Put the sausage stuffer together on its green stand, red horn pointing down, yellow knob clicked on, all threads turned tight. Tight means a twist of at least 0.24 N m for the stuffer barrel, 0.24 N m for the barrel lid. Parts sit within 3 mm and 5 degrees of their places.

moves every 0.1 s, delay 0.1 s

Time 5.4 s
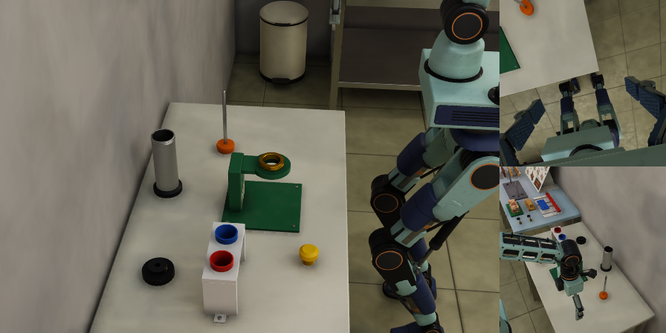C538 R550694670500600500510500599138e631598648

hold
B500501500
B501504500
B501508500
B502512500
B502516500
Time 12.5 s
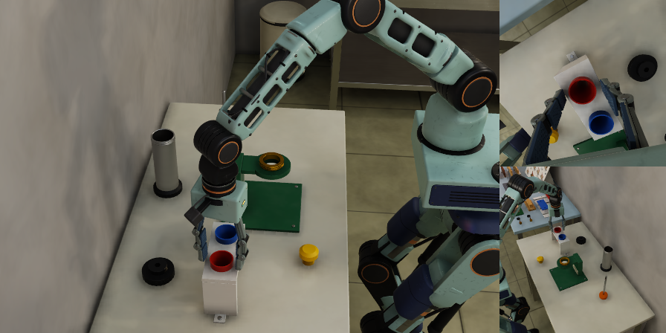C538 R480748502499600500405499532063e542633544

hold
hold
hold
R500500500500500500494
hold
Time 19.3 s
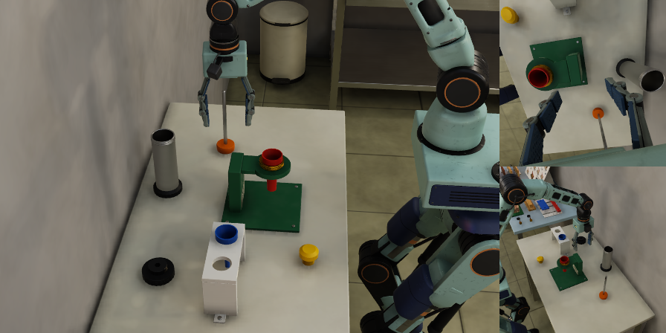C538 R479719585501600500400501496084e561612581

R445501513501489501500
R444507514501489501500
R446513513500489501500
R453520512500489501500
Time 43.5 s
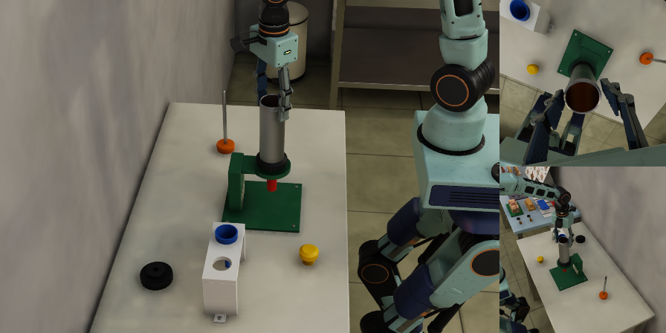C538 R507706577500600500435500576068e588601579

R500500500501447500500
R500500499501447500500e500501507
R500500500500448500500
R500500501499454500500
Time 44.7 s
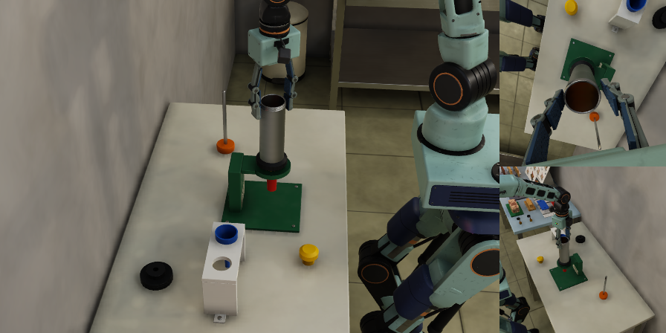C538 R507706577499600500410499456064e588601583

R501500500500535500500
R500500500500548500492
R500500500499554500500
R500500500499554500500
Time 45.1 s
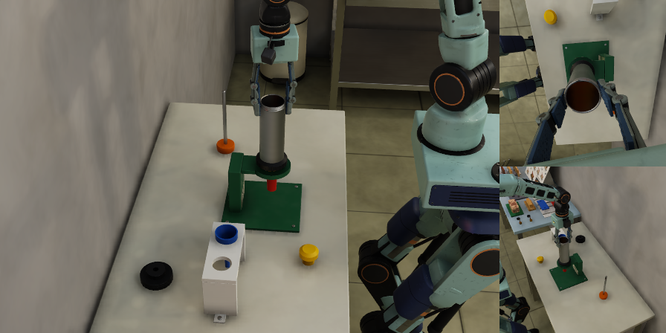C538 R508706577500600501400500502056e588601581

R500500500500554500500
R500500500500555500500
R500500500500554500504
R500500500500554500500
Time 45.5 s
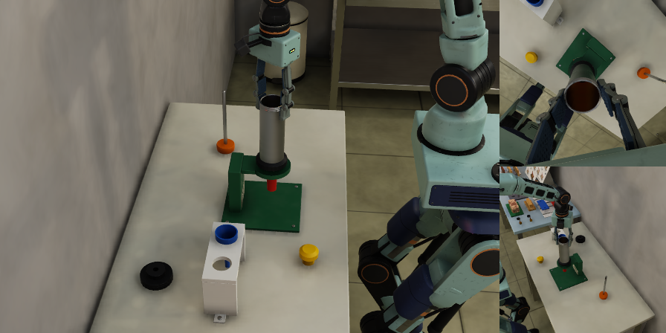C538 R508706577500600500433500574056e588601579

R500500500500554500500
R500500500500554500500
R500500500500554500500
R500500500500556500500
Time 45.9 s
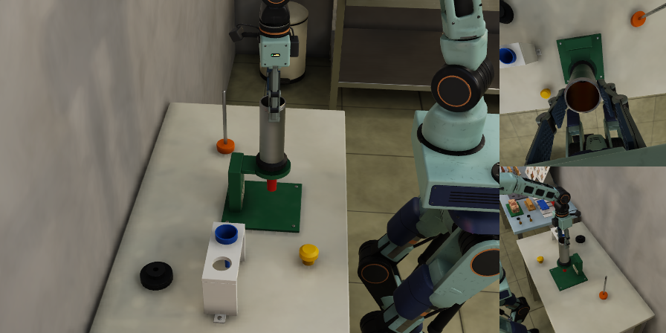C538 R508706577500600500508500600056e588601578

R500500501500555500500
R500500501500555500500
R500500501500555501500
R500500501500554501500
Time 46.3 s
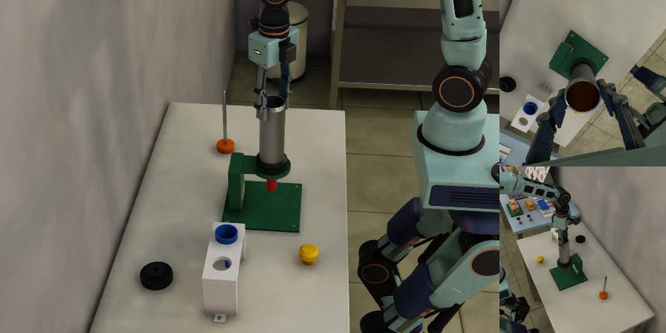C538 R508707577500600500579500562056e588600576

R500500501500555501500
R500500501500555501500
R500500501500554501500e501500501
R500500501500554501500
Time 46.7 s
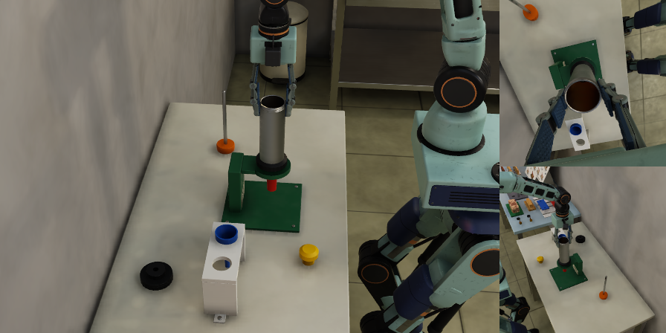C538 R508707577500600500599500484056e587600575

R500501501500556501500
R500501501500554501500
R501500501500548501500
R501500501501538500500
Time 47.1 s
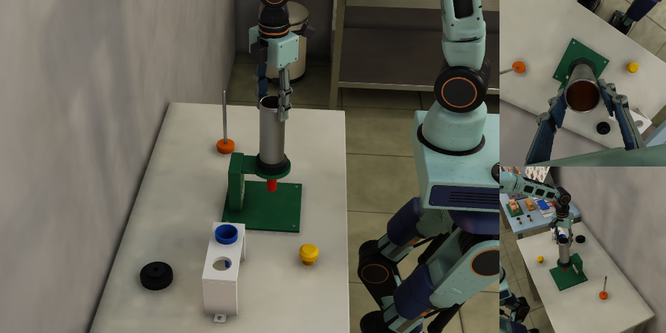C538 R507707577500600500548500412056e588600575

R500500501501523500500
R500500501501506500512
R501500501500486500500
R501500500500469500500
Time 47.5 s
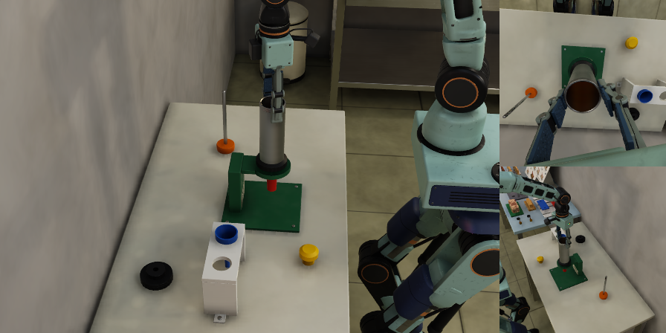C538 R507707577500600500523500403057e588600574

R500500499501456500500
R499500499501449500500
R500500500500448500500
R500500500500446500500
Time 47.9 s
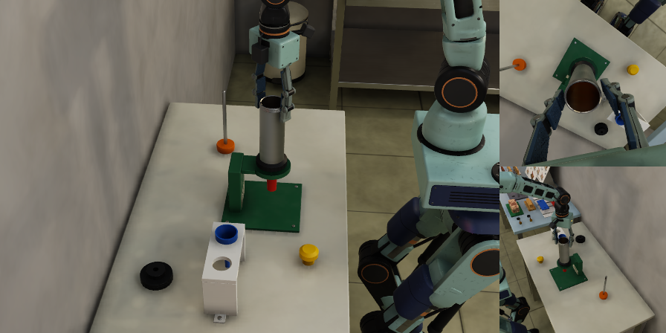C538 R508707577500600500574500433069e588600575

R500500500500446500500
R500500500500446500500
R500500500500446500500
R500500500500446500500
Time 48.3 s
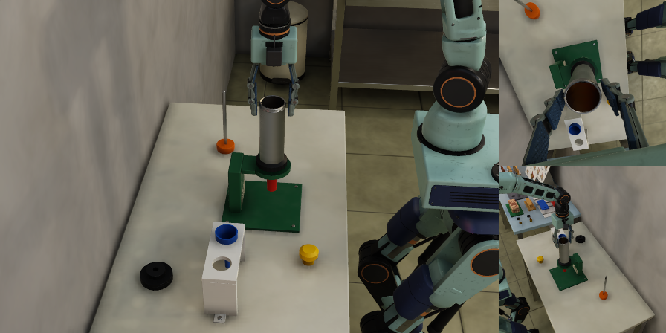C538 R508707577500600500600500507069e588600576

R500500500500446500500e499500506
R500500500500445500500
R500500501501446500500
R500501499501447500500
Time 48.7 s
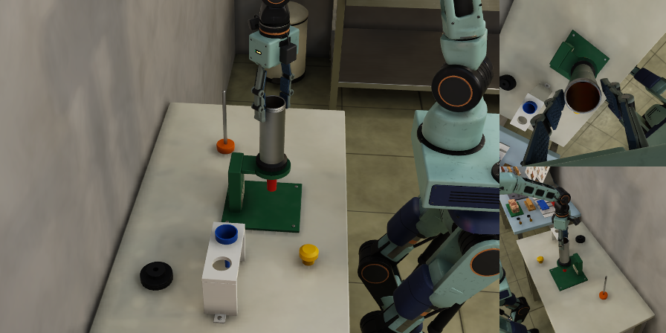C538 R508707577500600500563500578069e588600577

R500500500500447499500
R500500500500447499500
R500500500500446500500
R500500499500448500500
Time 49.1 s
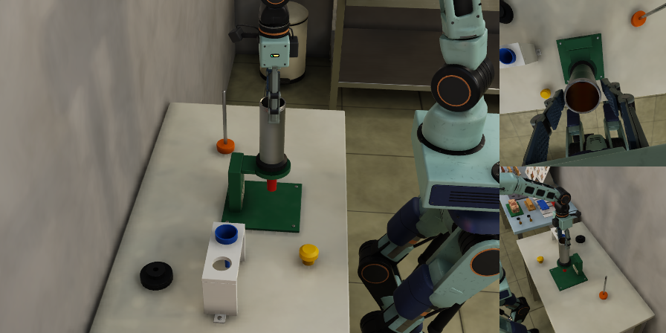C538 R508707577500600500488500599069e587601578

R500500500500455500500
R500500500500466500483
R500500500500487500500
R500500500500511500500
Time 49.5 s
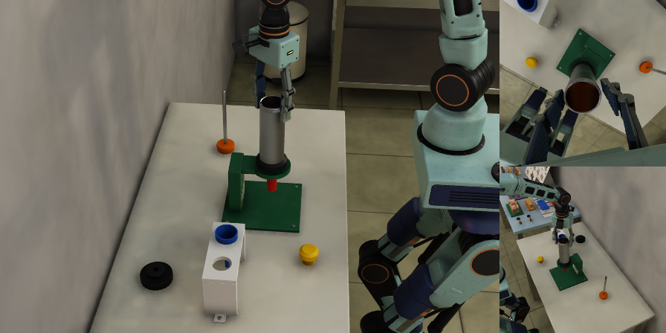C538 R508707577500600500429500570068e588601579

R500500500500531500500
R500500500500544500500
R500500500500550500500e500500500
R500500500500552500500
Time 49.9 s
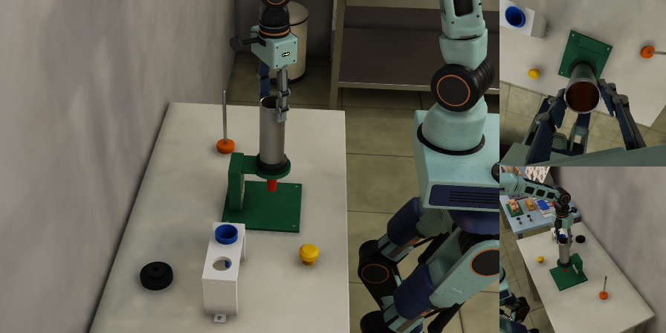C538 R508707577500600500459500591057e588601578

R500500500500551500490
R500500500500550500500
R500500500500550500500
R500500500500550500500
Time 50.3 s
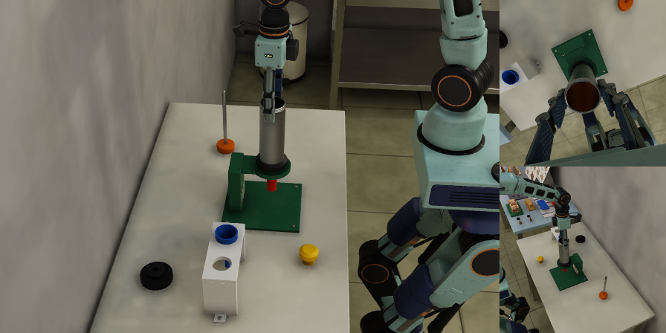C538 R508707577500600500535500594057e587600578

R500500500500551500500
R500500500500548500500
R500500500500529500500
R500500500500511500500
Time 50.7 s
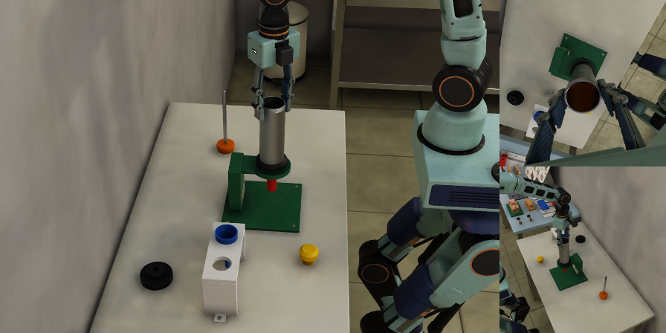C538 R508707577500600500591500541057e587600576

hold
hold
R500500500500521500500
R500500500500542501500
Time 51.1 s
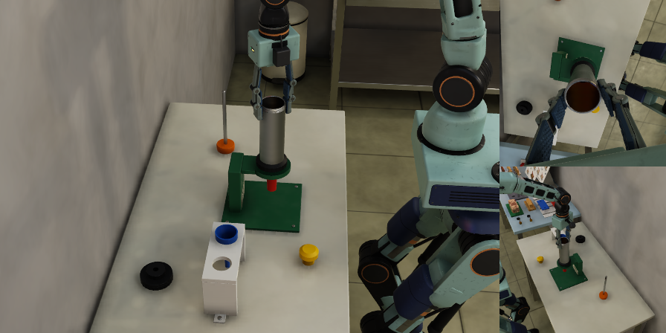C538 R508707577500600500593500537057e587600576

R500500500500550501500
R500500500500551501500
R500500500500551501500
R500500501500549501500
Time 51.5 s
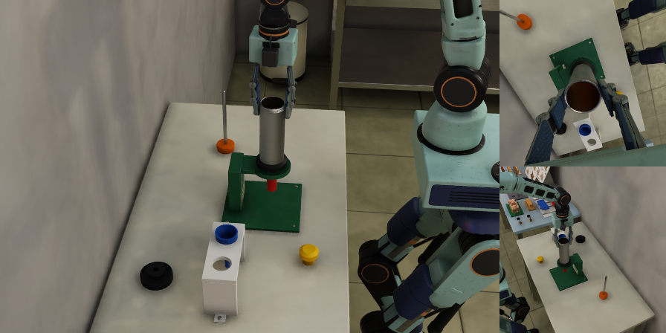C538 R508707577500600500595500470057e587600575

R500500501500542500500
R500500500500534500500
R500500500500525500500
R500500500500518500500
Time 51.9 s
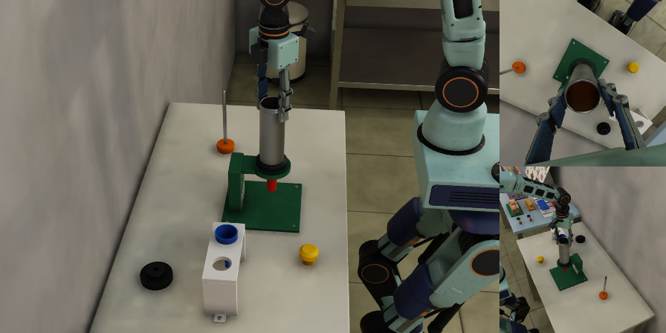C538 R508708577500600500559500420057e587600574

R500500501500511500500
hold
hold
R500500500500502500517
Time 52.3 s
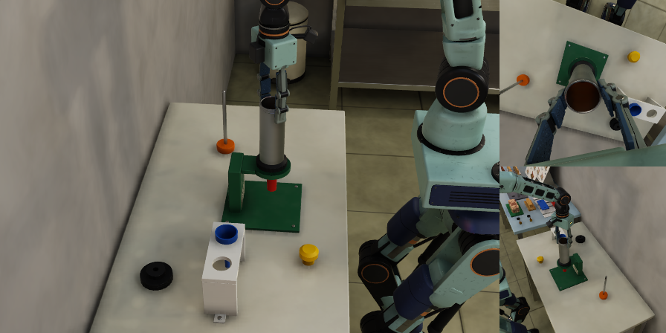C538 R508708577500600500546500411057e587600574

hold
hold
R500500500
hold
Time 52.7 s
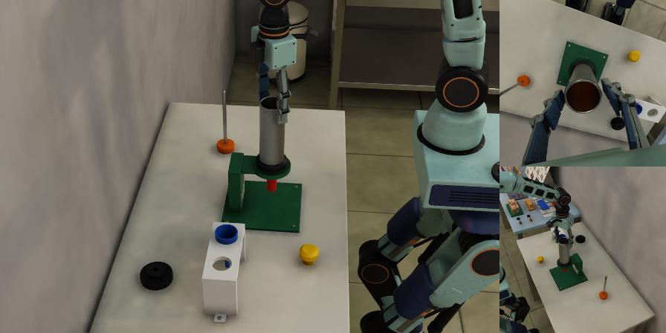C538 R508708577500600500545500411075e587600574

hold
R500498500
R500487500500498500500
R499475502500495500500
R496464508500491500500
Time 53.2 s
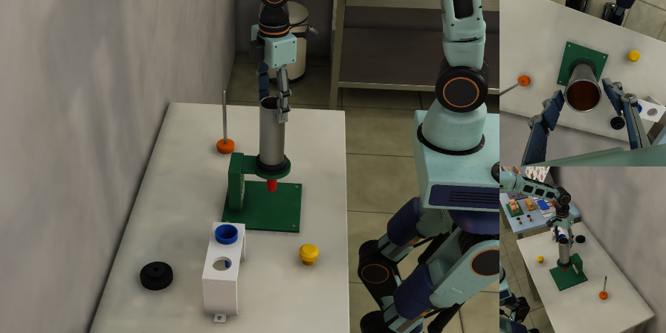C538 R508705577500600500546500411074e588600574

R492460517500489500500
R486469529500488500500
R481482539500488500500e484505515
R478496544500488500500e478508520
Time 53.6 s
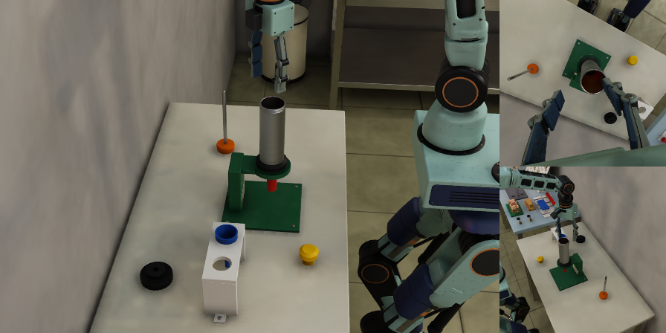C538 R503689586500600500561500421074e587600577

R478506546501488500466
R479514545501488500500
R480518543500488500500
R480522543500488500500
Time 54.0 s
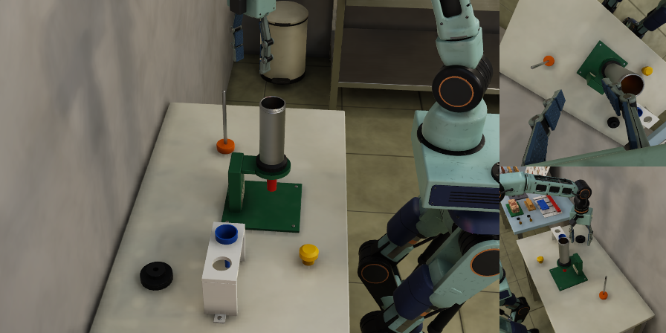C538 R495691603500600500573500431068e579604583

R480525541501488501500
R481528538501488501500
R483530537501488501500
R483534536501488501500
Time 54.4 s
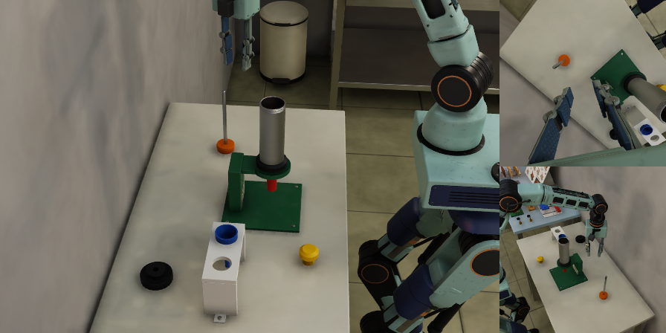C538 R487702621500600500584500446040e567611594

R485535532500488501500
R487536525500488501500e484522523
R491535519501488500500e487519519
R495527510501489500500
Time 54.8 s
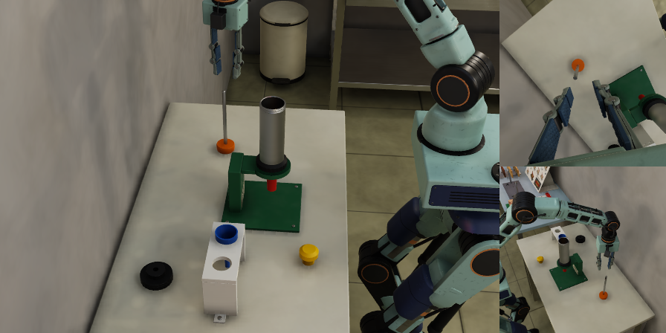C538 R480717635500600499592500462040e558622604

R498517503501492501500
R500509500
hold
R499500500500500500500
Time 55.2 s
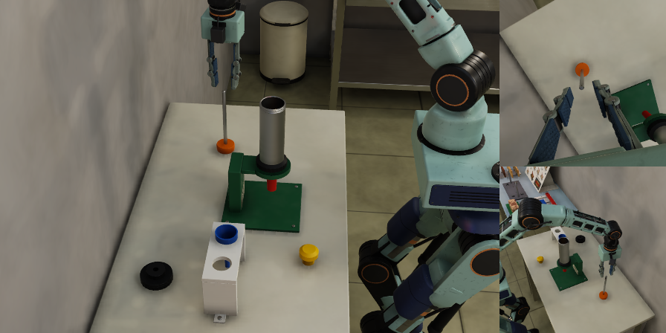C538 R479726638500600500596500473040e556625608

hold
hold
R499512499
R498524499499500500500
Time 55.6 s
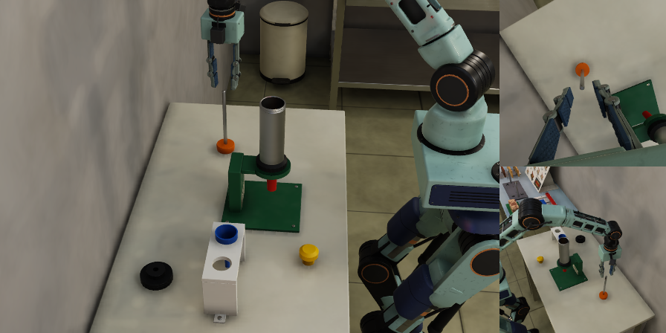C538 R479726638500600500596500473040e556625608

R499526499
R500519500
R501510500
hold
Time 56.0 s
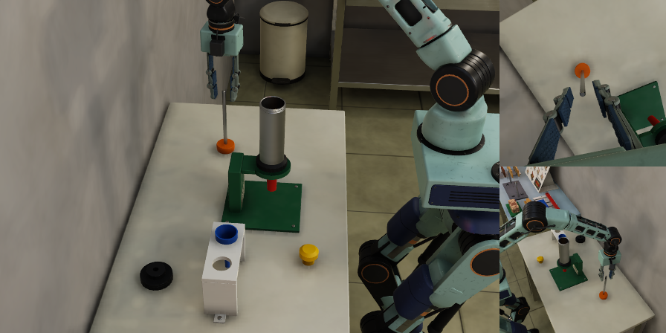C538 R478736638500600499596500473040e553629609

hold
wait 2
R500500500500500500460
hold
hold
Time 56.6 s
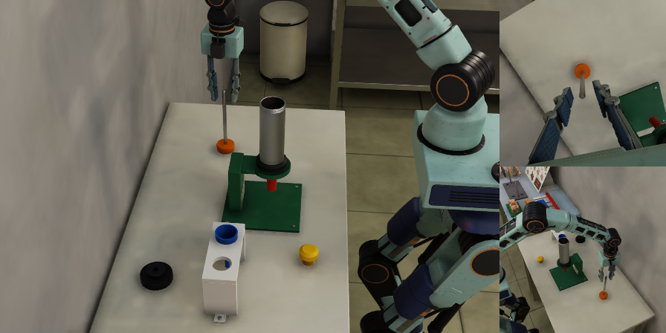C538 R478736638500600499596500473040e553629609

hold
hold
hold
hold
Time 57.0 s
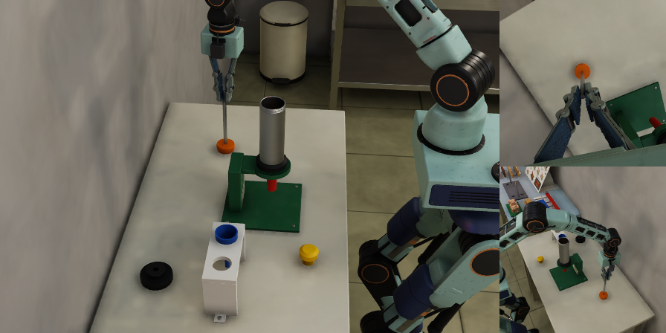C538 R478736638500600499596500473009e553629609

hold
hold
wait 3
R500498500
R500489500500496500500
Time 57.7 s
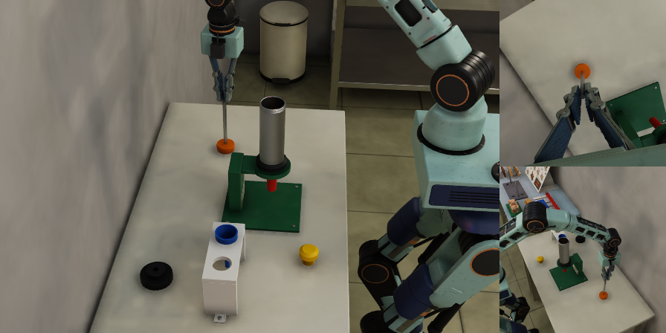C538 R478736638500600499596500473009e553629609

R500478499500492500500
R501467496500488500500
R503460493500484500500
R505456489500482500500
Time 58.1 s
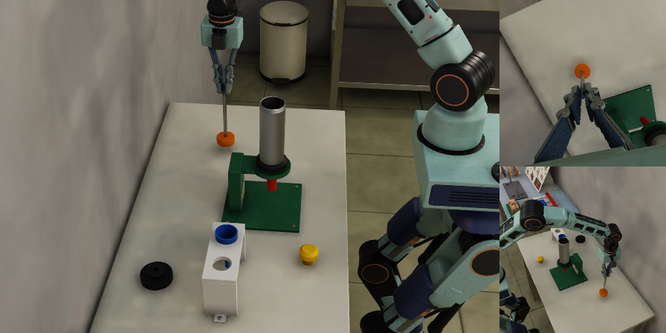C538 R478727637500600499599500484009e555626608

R507456486500482500500e518483493
R508457483500482500500
R509459483500482500500
R509460481500482500500
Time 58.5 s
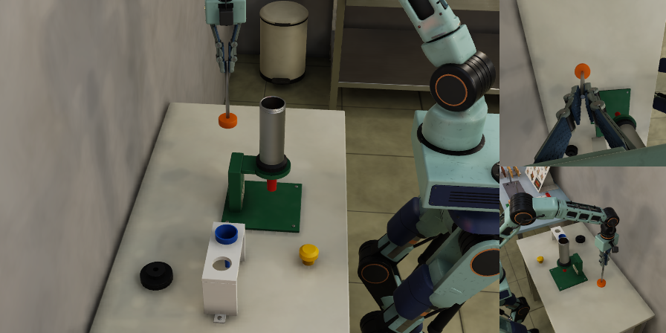C538 R482706630499600500599501515009e565617603

R510461480500482499500
R511461478500482499500
R511463477499482500500
R512463476499482500500
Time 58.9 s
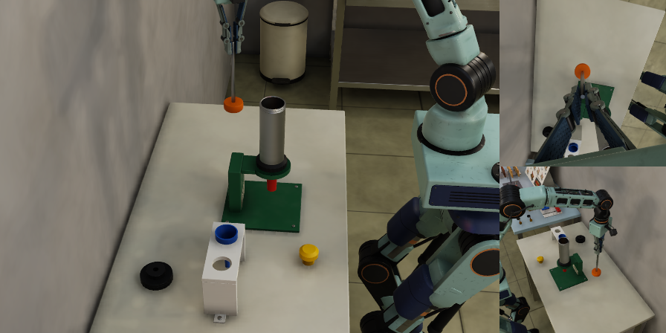C538 R486691623500600500593500538009e570612599

R512464475500483499500
R511464474500482499500
R512465473500482500500
R513466473500482500500
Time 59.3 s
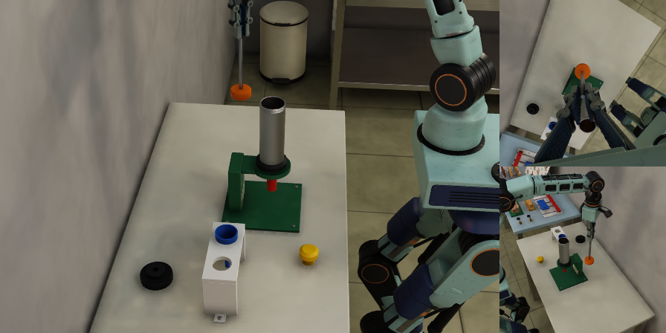C538 R491675612500600500579500562009e577607592

R514467472500482500500
R514468471500483500500
R514469470499483500500
R515471469500482499500
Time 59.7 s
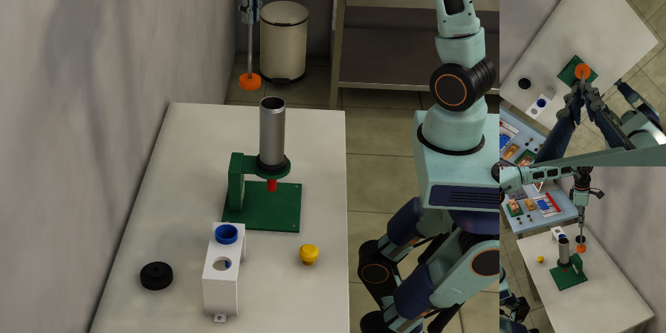C538 R497661599499600500559500580009e583603585

R516474467500482499500
R516480466500482500500
R515488468499482500500
R513501475499482500500
